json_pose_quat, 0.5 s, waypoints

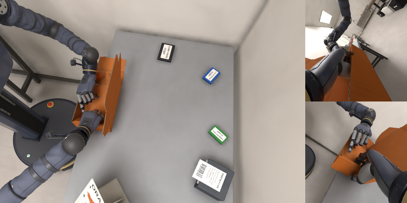R 467 -48 841, 0 15 -99, -2 99 15, 36, tips 15 20 124, 21 71 125, 4 72 125, -12 70 122, -28 71 109. L 426 44 837, 31 -46 -83, 20 88 -42, 70, tips 13 11 122, 15 -104 124, 6 -43 74, -10 -40 67, -21 -39 60. Base. Camera 762 -294 1732, -5 41 -91, 98 18 2
{"right": {"position": [0.467, -0.048, 0.841], "rotation": [0.001, -0.010, 0.997, 0.076], "gripper": 0.036, "thumb": [0.015, 0.020, 0.124], "index": [0.021, 0.071, 0.125], "middle": [0.004, 0.072, 0.125], "ring": [-0.012, 0.070, 0.122], "little": [-0.028, 0.071, 0.109]}, "left": {"position": [0.426, 0.044, 0.837], "rotation": [0.177, 0.064, 0.955, -0.232], "gripper": 0.070, "thumb": [0.013, 0.011, 0.122], "index": [0.015, -0.104, 0.124], "middle": [0.006, -0.043, 0.074], "ring": [-0.010, -0.040, 0.067], "little": [-0.021, -0.039, 0.060]}, "base": [0.000, 0.000, 0.000]}

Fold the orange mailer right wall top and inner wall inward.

{"right": {"position": [0.467, -0.048, 0.824], "rotation": [0.000, -0.010, 1.000, 0.030], "gripper": 0.037, "thumb": [0.015, 0.021, 0.124], "index": [0.021, 0.073, 0.125], "middle": [0.004, 0.073, 0.125]}, "left": {"position": [0.427, 0.046, 0.830], "rotation": [0.171, 0.063, 0.954, -0.239], "gripper": 0.076, "thumb": [0.018, 0.017, 0.120], "index": [0.015, -0.106, 0.124], "ring": [-0.010, -0.040, 0.066], "little": [-0.021, -0.038, 0.059]}}
